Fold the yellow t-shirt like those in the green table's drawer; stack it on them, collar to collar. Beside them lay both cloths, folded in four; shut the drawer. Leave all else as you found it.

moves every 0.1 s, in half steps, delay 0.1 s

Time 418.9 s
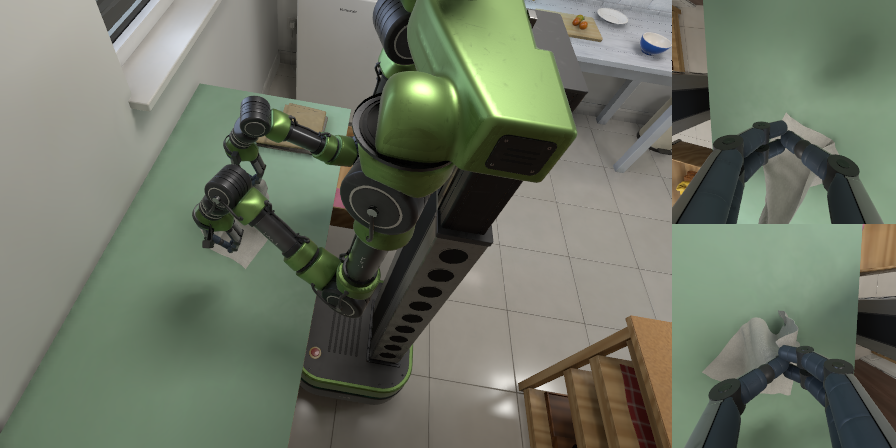C555 R462722439519598496596480481000t500496643i512503645m488505645e544703452 L454722382519598498402519509000t500505644i512495646m488495646e528703345

hold
hold
hold
hold
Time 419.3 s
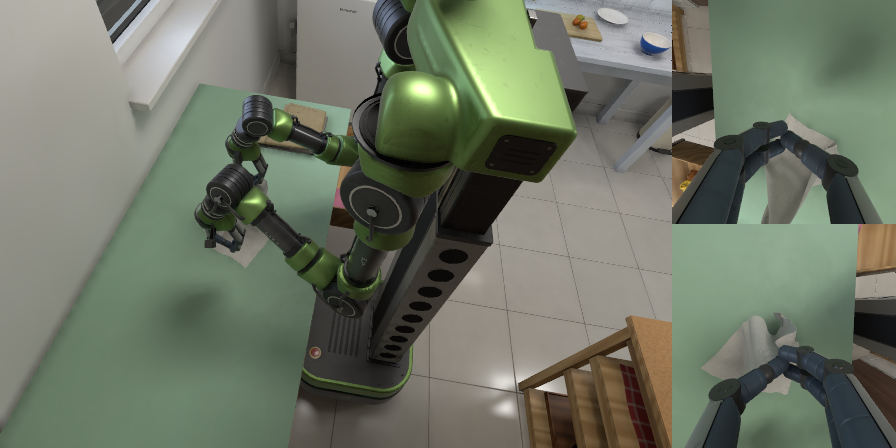C555 R462722439520598496596480481000t500496643i512503645m488505645e544703452 L454722382519598498402519509000t500505644i512495646m488495646e528703345

hold
Li500501500
hold
Lm500502499
hold
R507500500500502503500 L503500500t500502500i500498500m500499500
R515504504 L503502500500500503500t500510501i500490500m500490500
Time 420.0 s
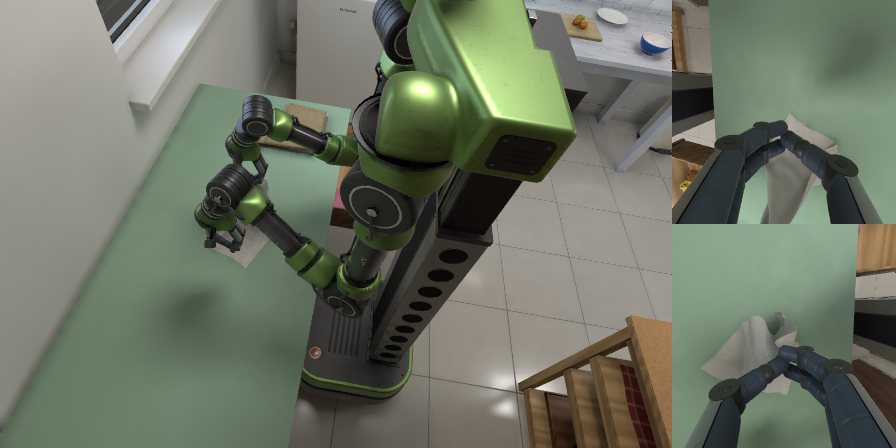C555 R462722439520598496596480481000t500496643i512503645m488505645e544703452 L454722382519598498402519509000t500505644i512495646m488495646e528703345

R526508505501506506500 L504508498501498506500t500518501i500485500m500485500
R537514508501508508500 L505510496t500518501i500483500m500482500
R544516509503510510500 L505514494500498507500
R548520509504510511500 L505514494501498508500
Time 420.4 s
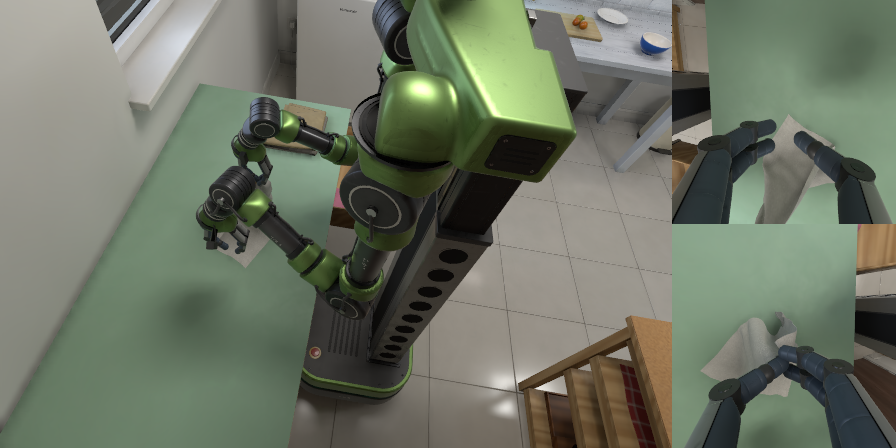C555 R467724440516599496596484477000t500496643i512503645m488505645e552703454 L454724382517599498402517509027t500523646i512479646m488479646e531703344

R548520509504510511500 L505516494501498508500
R547522508504510511500 L505516496501498508500
R546522505501510511500 L505514496501498508500
R546524503503510510500 L505516496500498507500
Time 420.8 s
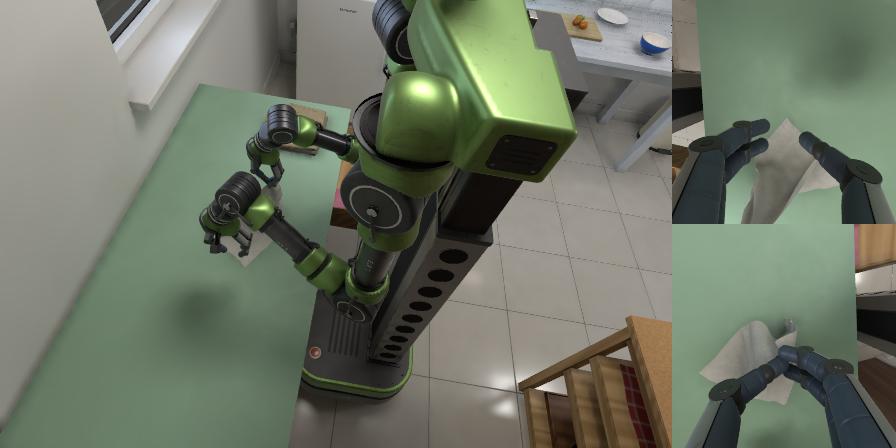C555 R474728441510599497595490471000t500496643i512503645m488505645e564702457 L455726381512599499401512508032t500525646i512476646m488476646e535703342

R544526499503512510500 L504514495501498508500
R544528496502512507500 L504516495
R540532493502512507500 L506516495502498507500
R539532492502512507500 L506516495501498508500
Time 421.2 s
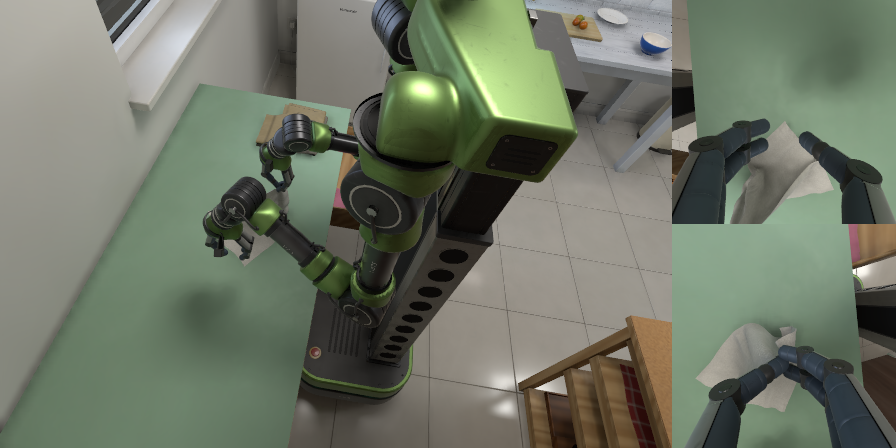C555 R481732441505600498594495465000t500496643i512503645m488505645e573699461 L455729380509600499401509507032t500525646i512476646m488476646e538703340

R539534492504514505500 L506516495501496508500
R540534490502514504500 L505514494500496507500
R540534490502514504500 L504514495500498507500
R539534489501514506500 L504514495501498506500
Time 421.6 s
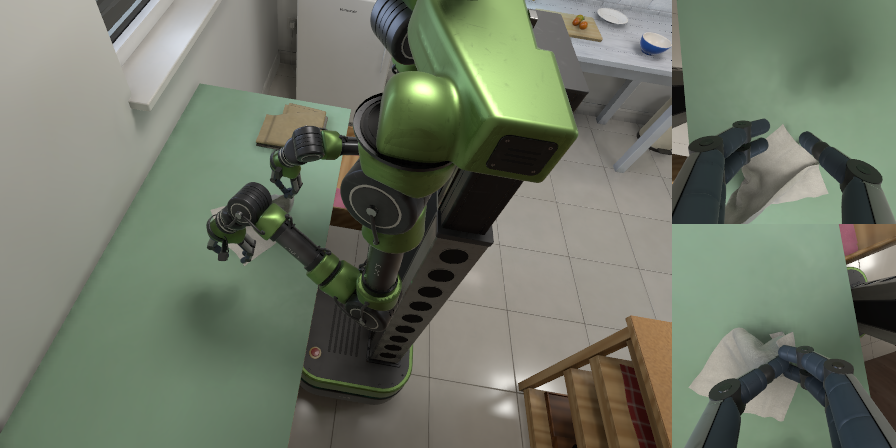C555 R487738440502600499591498458000t500497643i512503645m488505645e579697467 L456731380505600500400505505032t500525646i512476646m488476646e541702338

R537534488501514506500 L504512498501498506500
R535534487502512504500 L502508497
R534534486502512501500
R532534482500512500500 L501502498
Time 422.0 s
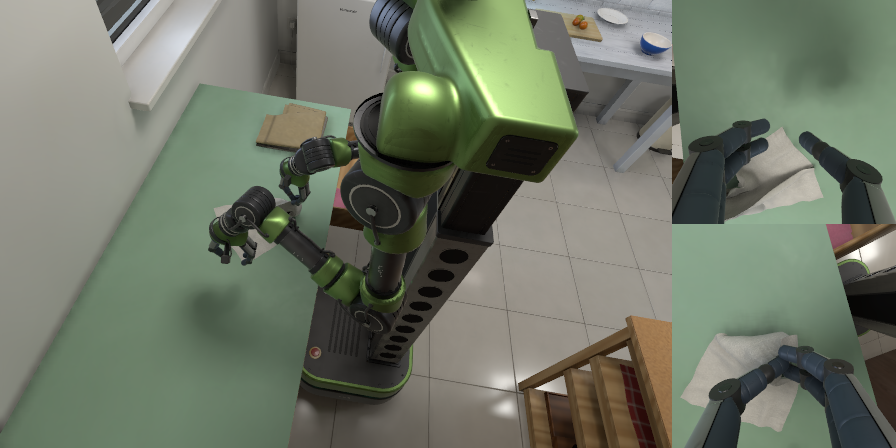C555 R492743438500600500588500452000t500497643i512503645m488505645e582695473 L456733379502600500400502504032t500525646i512476646m488476646e543702337

R530532480500512500500
R527530481500510500500
R523524483500508500500i500492496
R518518486500506500500
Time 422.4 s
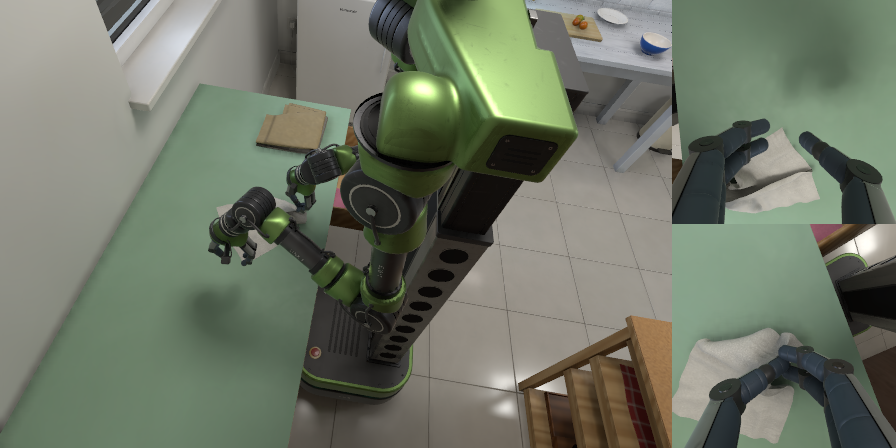C555 R497748435500600500585500447000t500497642i512503645m488503644e580694478 L456733379502600500400502504032t500525646i512476646m488476646e543702337

hold
R506504495
hold
hold
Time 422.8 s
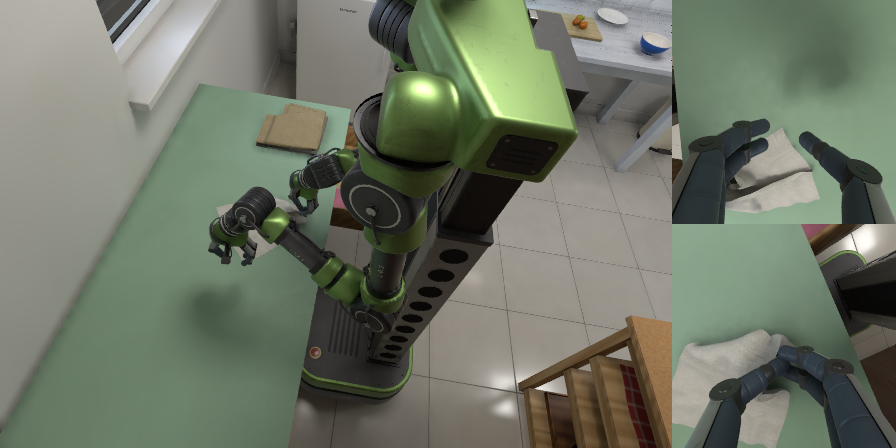C555 R498750434500600500584500445000t500497643i512503645m488504645e579694479 L456733379502600500400502504032t500525646i512476646m488476646e543702337

Ri500493497m500493497
Rt500503499i500497499m500498499
R503502500t500496501i500502501m500502501
R507508500i500502501
R512514501t500498501
R513518503
R515520504t500504499i500497499m500498499
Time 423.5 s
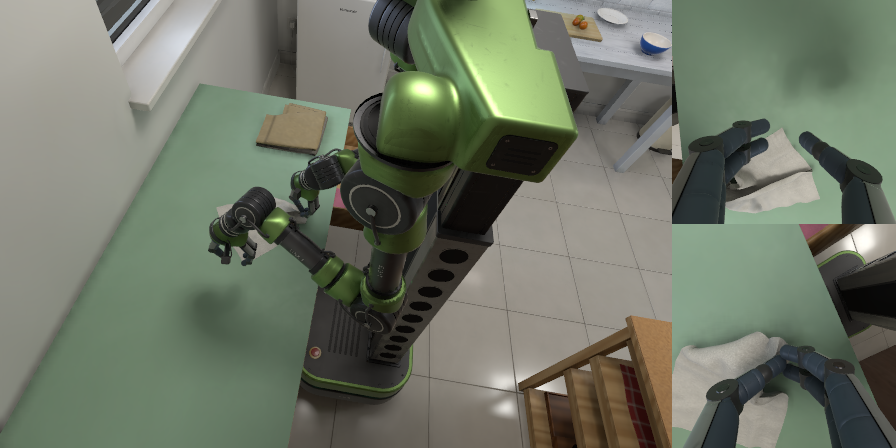C555 R499751434500600500584500445000t500494644i512505646m488505645e580693480 L456733379502600500400502504032t500525646i512476646m488476646e543702337

R515520504t500509496i500493497m500493497
R513518503t500510495i500492496
R510512500t500504498i500497498m500497499
Rt500495502i500505501m500505501
